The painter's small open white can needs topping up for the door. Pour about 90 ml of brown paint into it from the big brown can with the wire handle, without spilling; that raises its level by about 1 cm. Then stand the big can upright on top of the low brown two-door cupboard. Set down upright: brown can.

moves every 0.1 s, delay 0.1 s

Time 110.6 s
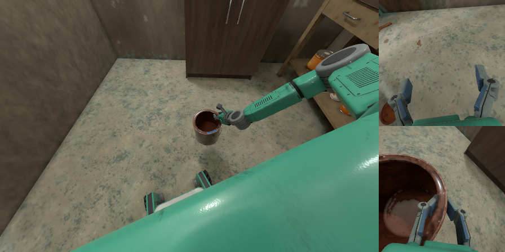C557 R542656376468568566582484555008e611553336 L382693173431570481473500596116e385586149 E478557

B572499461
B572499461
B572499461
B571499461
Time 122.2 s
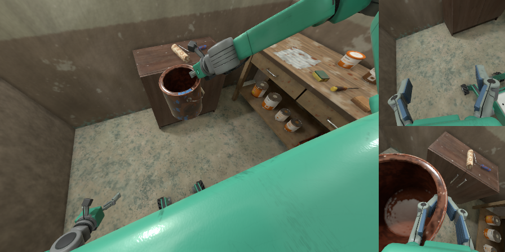C557 R505584379465567565579484559008e598507339 L398671263486571569598500521116e361581176 E478557

E530468
E557438
E576418
E576417
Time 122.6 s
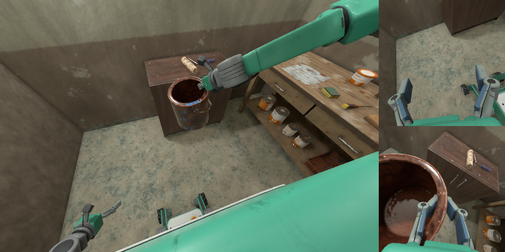C550 R519586376472567568585484550008e608509327 L401673271493571570599500511116e356582188 E484551

R500495497 E556439
hold
hold
hold
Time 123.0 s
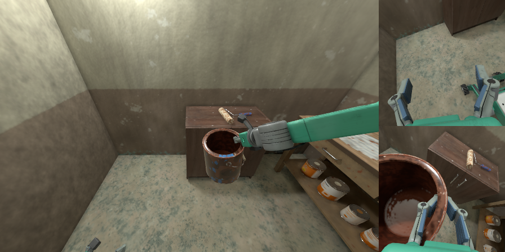C534 R557591361491567573595484526008e629514290 L415678292512571569599500484116e349588225 E499534

hold
hold
hold
hold
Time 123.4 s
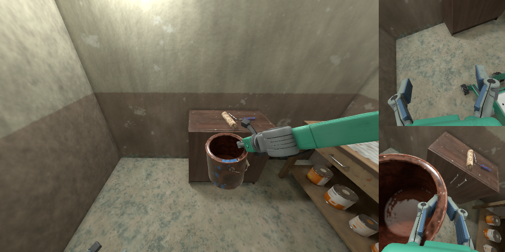C533 R558591360493567574596484524008e630514288 L416679293513571569598500482116e349588227 E500533

B503500500
B508500500
B515501500
B523501499
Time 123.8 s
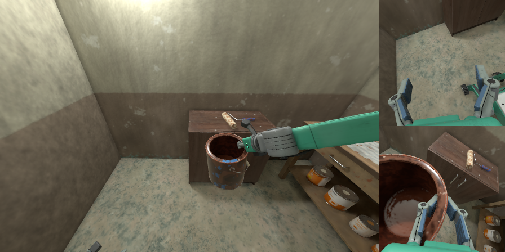C533 R558591360492567574596484524008e630514289 L416679294513571569598500482116e349588227 E500533

R500496499499500503500 B530501499
B536501500
L500499499 B542502500
B548502499
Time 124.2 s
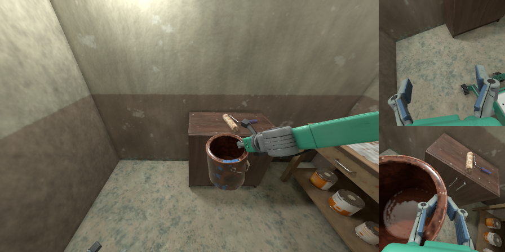C533 R558592360492567573596484525008e630514289 L416679294513571569598500482116e349588227 E500533

B553502499
B558502500
R500495498 B562503500
B565503499
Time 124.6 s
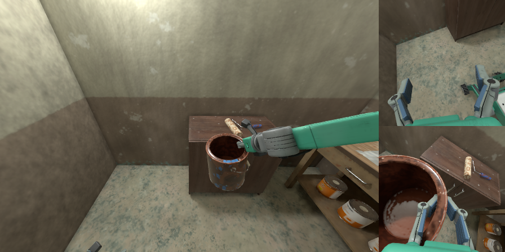C533 R558592360492567573596484525008e630514289 L416679294513571569598500482116e349588227 E500533

B568503499
B570503499
B571503499
B572503500
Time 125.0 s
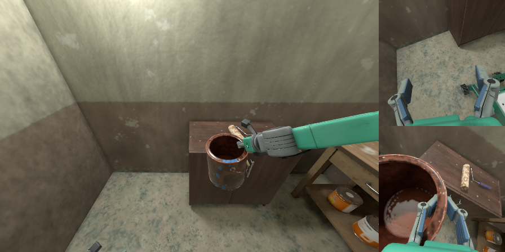C533 R558592360492567573596484525008e630514288 L416679294513571569598500482116e349588227 E500533

B572503500
B571503499
B569503499
B567502499
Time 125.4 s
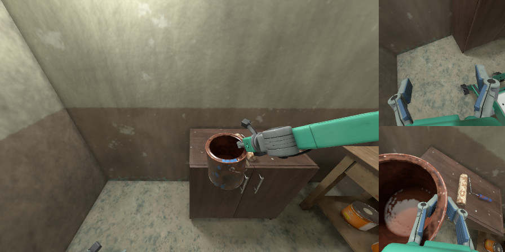C533 R558592360492568573596484525008e630514288 L416679293513571569598500482116e349588226 E500533

B564502499
B560502500
B555503500
B550502499
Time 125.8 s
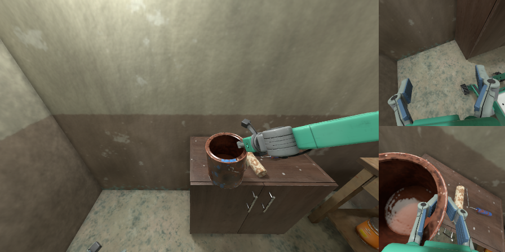C533 R558592360492568573596484525008e630514288 L416679293513571569598500482116e349588226 E500533

B545502499
B539502500
B533502500
B526501500
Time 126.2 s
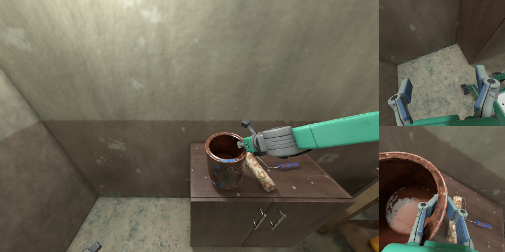C533 R558592360492568573596484525008e630514288 L416679293513571569598500482116e349588226 E500533

B519500500
B512500500
hold
hold
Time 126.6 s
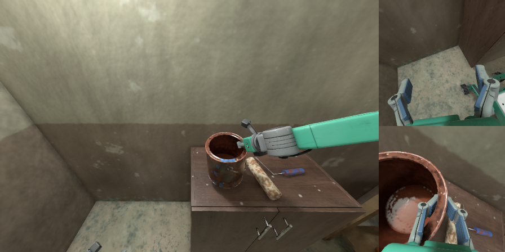C533 R558592360492568573596484525008e630514288 L416679293513571569598500482116e349588226 E500533

hold
hold
hold
hold
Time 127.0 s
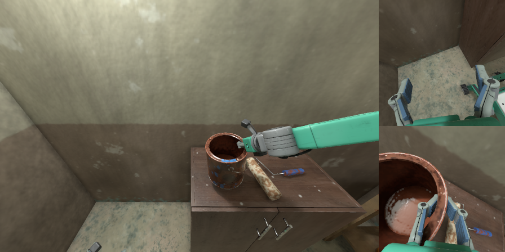C533 R558591360492568573596484525008e630514288 L416679293513571569598500482116e349588227 E500533

hold
hold
E494507
E478526
